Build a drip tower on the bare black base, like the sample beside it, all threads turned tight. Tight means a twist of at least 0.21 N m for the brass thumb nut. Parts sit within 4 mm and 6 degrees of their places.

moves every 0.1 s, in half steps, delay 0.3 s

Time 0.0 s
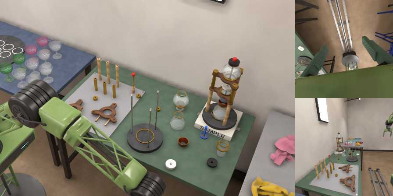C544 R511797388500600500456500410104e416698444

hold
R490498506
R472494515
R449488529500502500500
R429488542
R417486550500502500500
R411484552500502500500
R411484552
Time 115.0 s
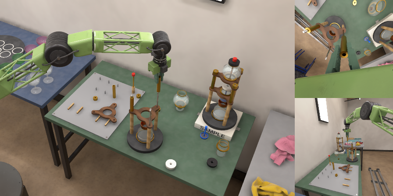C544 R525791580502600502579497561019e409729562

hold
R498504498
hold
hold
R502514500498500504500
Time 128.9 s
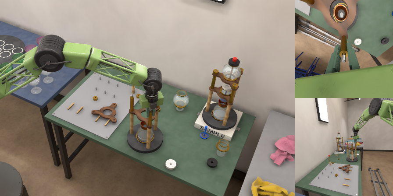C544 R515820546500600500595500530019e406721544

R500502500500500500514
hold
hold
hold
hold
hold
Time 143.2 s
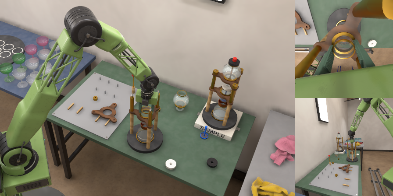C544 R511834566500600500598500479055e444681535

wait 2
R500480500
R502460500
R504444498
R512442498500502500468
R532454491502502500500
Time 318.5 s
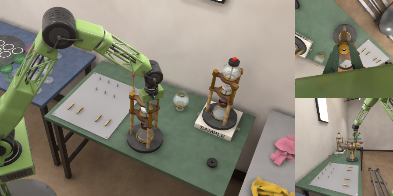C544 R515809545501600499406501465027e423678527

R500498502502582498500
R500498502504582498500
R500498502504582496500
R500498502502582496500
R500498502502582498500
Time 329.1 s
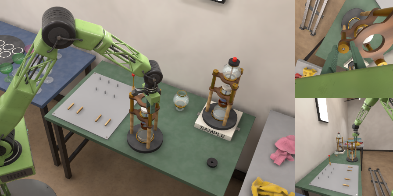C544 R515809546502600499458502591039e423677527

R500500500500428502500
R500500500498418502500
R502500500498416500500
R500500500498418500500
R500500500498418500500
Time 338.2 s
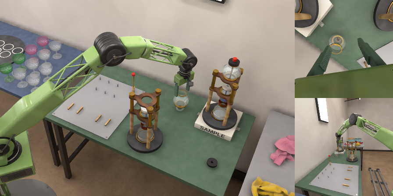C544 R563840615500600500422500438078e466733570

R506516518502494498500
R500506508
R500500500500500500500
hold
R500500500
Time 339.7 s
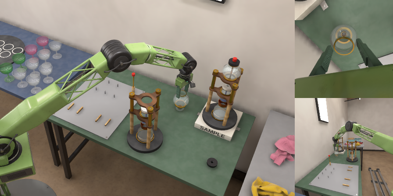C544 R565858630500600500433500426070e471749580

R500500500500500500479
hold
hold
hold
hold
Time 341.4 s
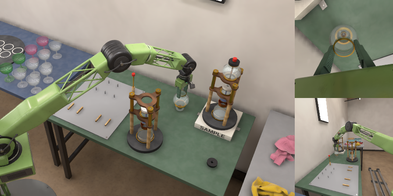C544 R565856630500600500433500426055e470748580

R445402473
R441406470
R439406470
R439406470
R441404470
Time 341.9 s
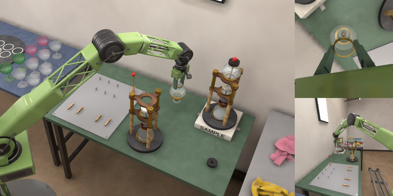C544 R555833624500600500433500426055e458724573

R441404470
R441404470
R441404470
R441406470
R441406468
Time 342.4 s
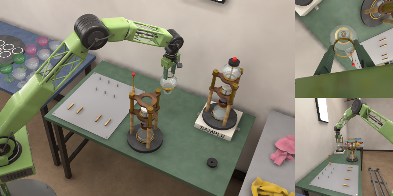C544 R540810617500600500433500426055e444706566

R441406466
R443412455
R448422439
R458440419
R466458403
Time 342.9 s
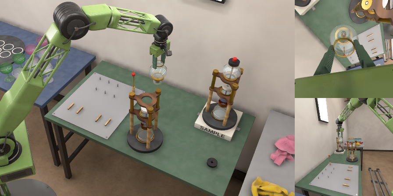C544 R524785609500600500433500426055e426687557

R477476393
R485488390
R489496396
R490500408500500500500
R494510436
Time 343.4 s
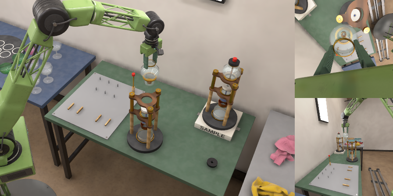C544 R513771586500600500433500426055e411674542

R499520466
R500516488
hold
hold
hold
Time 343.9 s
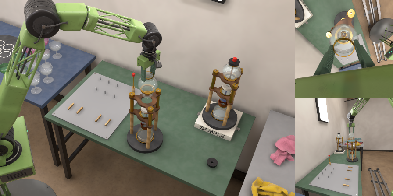C544 R511773566500600500433500426055e407670532

hold
hold
R500514500
R498530500
R500536500
R498532500
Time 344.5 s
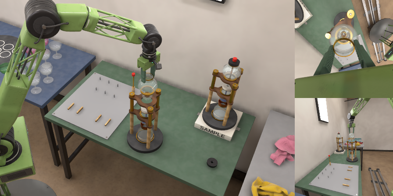C544 R511773565500600500433500426055e408670532

R500536500
R500544500
R500540500
R500528500
R498512500
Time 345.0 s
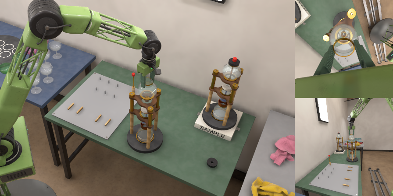C544 R511784566500600500433500426055e411672533

hold
hold
R500504498500500500514
hold
hold
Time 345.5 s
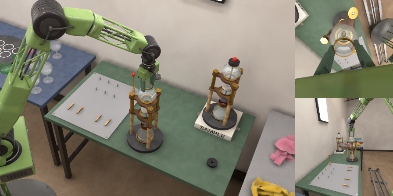C544 R511789566500600500433500426055e413673533

hold
hold
hold
hold
hold
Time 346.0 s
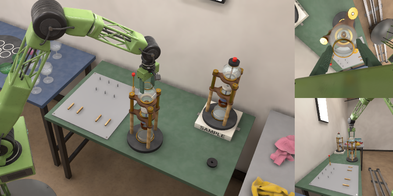C544 R511789565500600500433500426069e413673533

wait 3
R500480502
R500456500500500500511
R504436498
R512434494
R526462489
R541498481
R559542476
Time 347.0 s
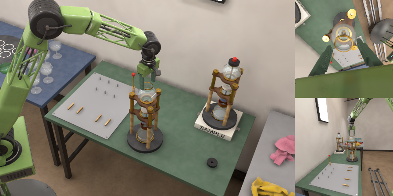C544 R511781565501600500433500426078e410671532

R567570470
R571582468
R569584468
R569586470
R571586470
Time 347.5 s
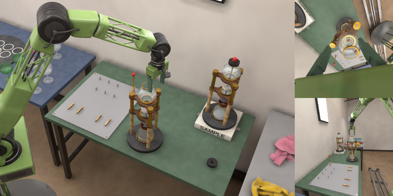C544 R523784560500600500433500426080e420677531

R571584468
R569584468
R571584468
R571584468
R571584468
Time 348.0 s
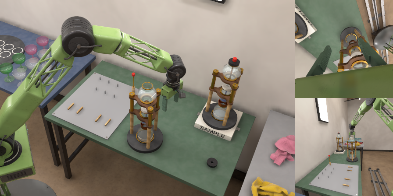C544 R544809550500600500433500426080e445694530

R569584468500502500500
R569586470
R571586470
R571584468
R571584468
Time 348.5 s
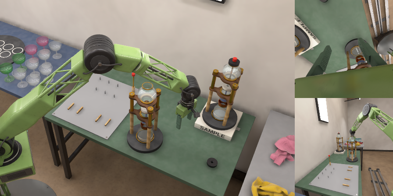C544 R563832542499600500432500426080e465714526

R569584468
R571586468
R571584468
R571584470
R569582470
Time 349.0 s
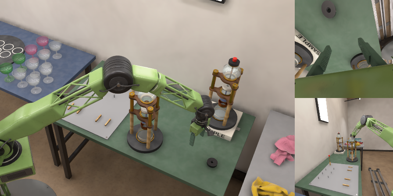C544 R582855533499600500432499426080e483739522

R565578472
R551562477
R536544485
R518520492
R506508496
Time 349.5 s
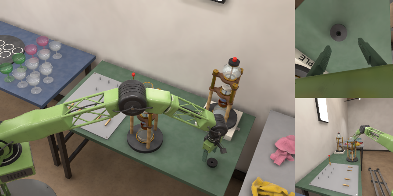C544 R598875525499600500432499426080e494762518

hold
hold
hold
hold
R500516504
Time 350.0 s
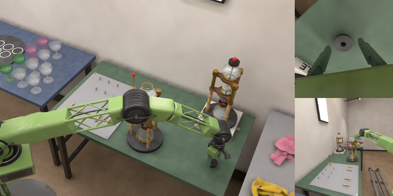C544 R603880523500600500432500426080e498771517

R498530508500500500492
R500534506
R500524502
R500514500
hold
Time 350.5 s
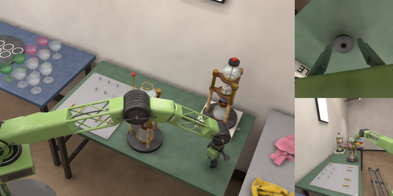C544 R603885524500600500433500426073e498773517

R500500500
R500502500500500500480
hold
hold
hold
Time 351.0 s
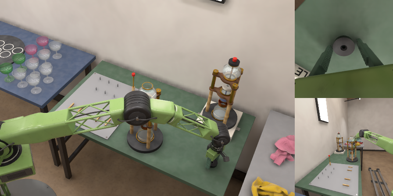C544 R603887524500600500432500426072e499775518

hold
hold
R500500500500500500494
hold
hold
hold
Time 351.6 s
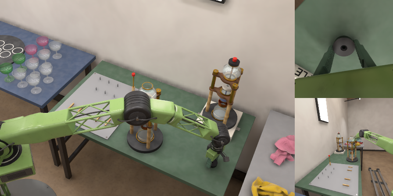C544 R603887524500600500432500426057e499775518

hold
R500478500
R500454500
R498424500
R498408502
R488392506
R476392511
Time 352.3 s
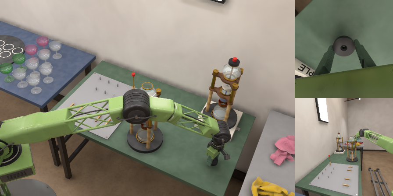C544 R603881524500600500432500426057e498772518

R457396519
R445402525
R433410530
R427418532
R423422534
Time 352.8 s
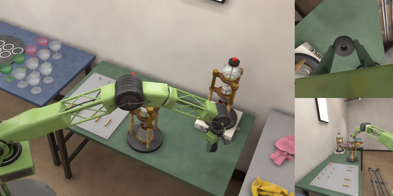C544 R596853527500600500432500426057e490751519

R423422534
R421422536
R421424534
R423424534
R423422534
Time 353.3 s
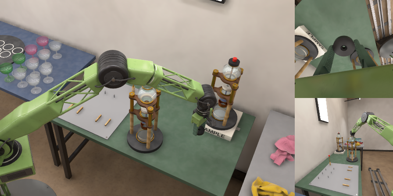C544 R576831536500600500432500426057e473723523

R423422534
R423422534
R423422536
R423422536
R423422534
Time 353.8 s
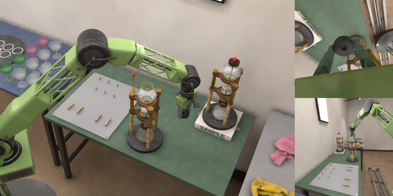C544 R555810545500600500432500426057e453701527

R423424534
R421422534
R423422536
R423422534
R425426532
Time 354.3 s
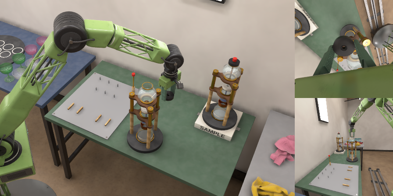C544 R534789555500600500432500426057e432684530

R431434530
R443448527
R464484517
R480518507
R494540504
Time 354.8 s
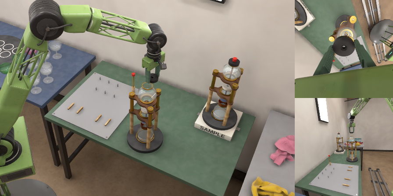C544 R515770564500600500432500426057e411672531

R498542502
R500528500
hold
hold
R500500500
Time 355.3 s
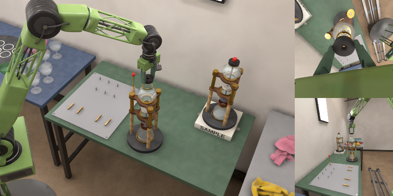C544 R511776566500600500432500426057e408671532

hold
hold
R498514500
R498530500
R500532500
R502524500
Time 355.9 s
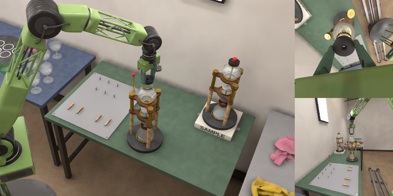C544 R511777566500600500432500426057e409671532

R500520500
R500520500
hold
hold
R500502500500500500514
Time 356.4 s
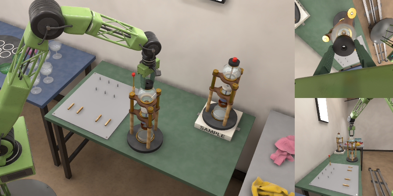C544 R511784566500600500432500426057e411672533

hold
hold
hold
hold
hold
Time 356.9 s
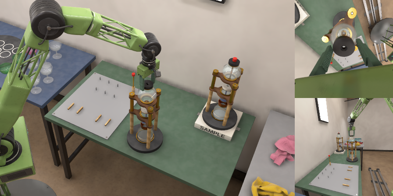C544 R511785566500600500433500426071e411672533

R500488500
R500474500
R500462500
R500458500500500500473
R500462500
R500470500
R500484500
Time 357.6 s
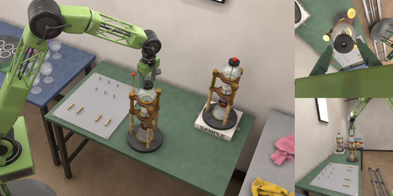C544 R511779566500600500433500426071e409671532

hold
hold
hold
B500500505
B500500520
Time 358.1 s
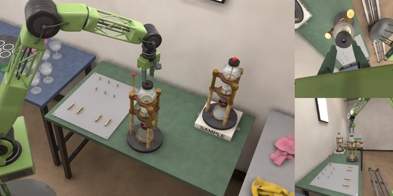C544 R511774566500600500433500426044e408670532

B500500537
B500500547
B500500545
B500500532
hold
hold
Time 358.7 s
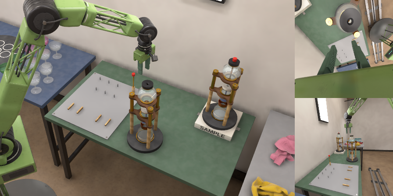C544 R504774583500600500440500420044e404670540

hold
hold
hold
R500486502
R500476508
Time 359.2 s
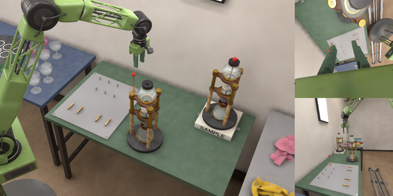C544 R499774593500600500444500417044e402670545

R495490520500502500500
R495520534
R495548550500502500500
R492566560500504500500
R490576568500504500500
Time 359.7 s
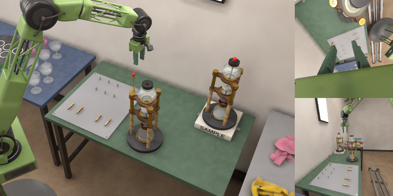C544 R498771596500600500443500417044e402671546

R490578570500504500500
R490578570500504500500
R492580570500504500500
R490580572502504500500
R490578570502504500500
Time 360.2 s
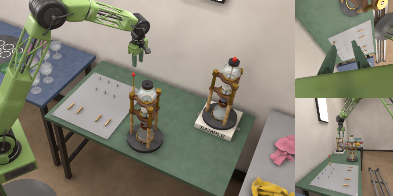C544 R497788611500600500441499419044e408676556

R490578570500506500500
R492578570
R490578570502504498500
R490578570502504498500
R490578570500504500500
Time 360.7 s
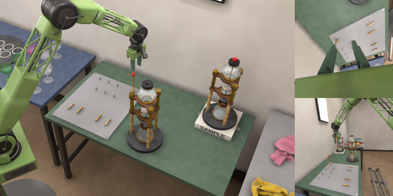C544 R494812632499600499437499422044e417688575

R490578570500504500500
R492576568502504500500
R490572564502504500500
R493556550500504500500
R495536534
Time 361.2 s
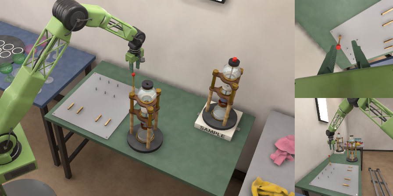C544 R491833651500600500434500425044e423702591

R498518516
hold
hold
hold
hold
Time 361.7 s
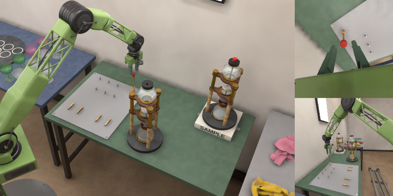C544 R490844661500600499433499426044e425709598

R500518502500500500492
R500536504
R500540504
R498528500
R498514500
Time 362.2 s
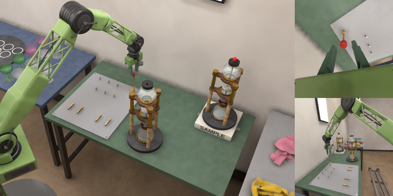C544 R490846661500600500433500426041e425709599

hold
hold
R502500500502502500479
hold
R500500498500500500500
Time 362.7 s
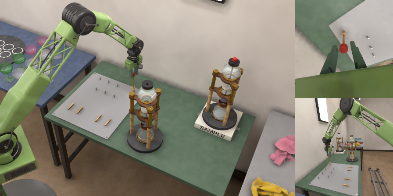C544 R490851661500600500433500426036e427712601

hold
hold
hold
R500500500500500500493
R500500500500500500504
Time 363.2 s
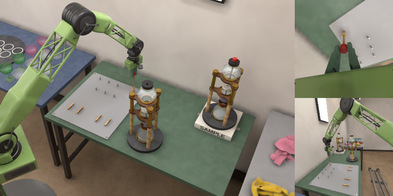C544 R490852661500600500432500426021e427712601

hold
hold
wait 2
R500480500
R500462500
R500448500
